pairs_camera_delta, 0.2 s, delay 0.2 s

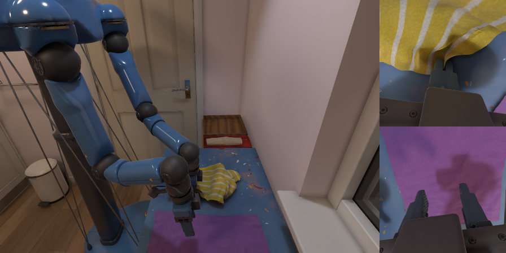R 1 304 624, 18 86 47, -5 49 -87, 50. L 12 280 872, 6 82 57, -10 57 -81, 2. Base. Camera 1504, -5 -87 -48

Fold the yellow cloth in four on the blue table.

R: position x=+0 y=+0 z=+0 | L: position x=-1 y=-22 z=-9 grip=+1 | base forward=+0 left=+0 turn_left=+0.0
